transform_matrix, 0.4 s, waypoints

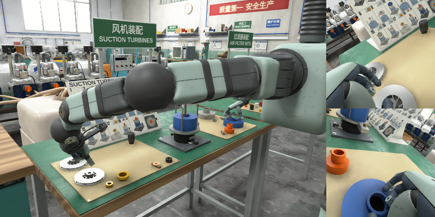R 466 -351 27, -27 32 -91, 76 65 0, 28, tips 13 12 90, 13 67 91, 5 37 62, -8 34 55. L 491 464 56, -5 -42 -91, -99 11 0, 16, tips 14 -19 91, 14 -59 92, 5 -37 62, -8 -34 55. Base. Camera -164 769 416, 70 -67 -26, -69 -73 1
right matrix: -0.588 0.761 -0.274 0.466 0.688 0.649 0.324 -0.351 0.424 0.002 -0.905 0.027; gripper: 0.028; thumb: 0.013 0.012 0.090; index: 0.013 0.067 0.091; middle: 0.005 0.037 0.062; ring: -0.008 0.034 0.055
left matrix: -0.100 -0.994 -0.047 0.491 -0.901 0.111 -0.420 0.464 0.423 0.001 -0.906 0.056; gripper: 0.016; thumb: 0.014 -0.019 0.091; index: 0.014 -0.059 0.092; middle: 0.005 -0.037 0.062; ring: -0.008 -0.034 0.055
base: 0.000 0.000 0.000

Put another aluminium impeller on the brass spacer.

right matrix: -0.589 0.761 -0.274 0.466 0.687 0.649 0.326 -0.352 0.425 0.003 -0.905 0.027; thumb: 0.013 0.011 0.090
left matrix: -0.099 -0.994 -0.047 0.491 -0.902 0.110 -0.417 0.477 0.420 0.001 -0.908 0.050; gripper: 0.017; index: 0.014 -0.060 0.092
